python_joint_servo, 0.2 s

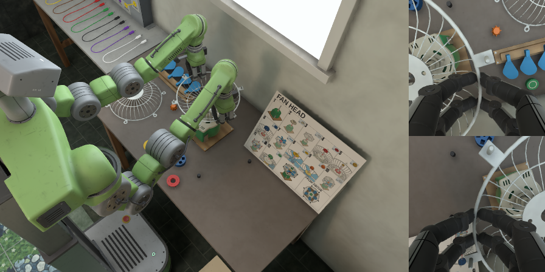R joints -9 24 74 18 113 155 49, 597 -117 246, 0 -1 -100, 28 96 -1, 0, tips 19 -5 146, 18 9 146, -18 9 146, -18 -5 146. L joints -8 50 29 39 74 -162 -26, 665 115 245, -1 -2 -100, 28 96 -2, 0, tips 19 6 145, 18 -8 146, -18 -8 146, -18 6 146. Torso joints 731. Base. Camera 35 -659 1350, 35 40 -84, 75 -66 0
right.servo_j([-0.159, 0.410, 1.291, 0.314, 1.981, 2.706, 0.857])
right.gripper.move(0.000)
right.move_thumb(0.019, -0.005, 0.146)
right.move_index(0.018, 0.009, 0.146)
right.move_middle(-0.018, 0.009, 0.146)
right.move_ring(-0.018, -0.005, 0.146)
left.servo_j([-0.131, 0.872, 0.500, 0.674, 1.286, -2.824, -0.456])
left.gripper.move(0.000)
left.move_thumb(0.019, 0.006, 0.145)
left.move_index(0.018, -0.008, 0.146)
left.move_middle(-0.018, -0.008, 0.146)
left.move_ring(-0.018, 0.006, 0.146)
torso.move(0.731)
base.move(0.000, 0.000, 0.000)

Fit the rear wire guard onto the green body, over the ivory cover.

right.servo_j([-0.167, 0.373, 1.245, 0.370, 2.008, 2.653, 0.894])
right.move_thumb(0.018, 0.029, 0.120)
right.move_index(0.018, -0.035, 0.112)
right.move_middle(-0.018, -0.035, 0.111)
right.move_ring(-0.018, 0.037, 0.111)
left.servo_j([-0.137, 0.835, 0.487, 0.689, 1.174, -2.715, -0.548])
left.move_thumb(0.018, -0.026, 0.122)
left.move_index(0.018, 0.036, 0.111)
left.move_middle(-0.018, 0.035, 0.113)
left.move_ring(-0.018, -0.037, 0.108)
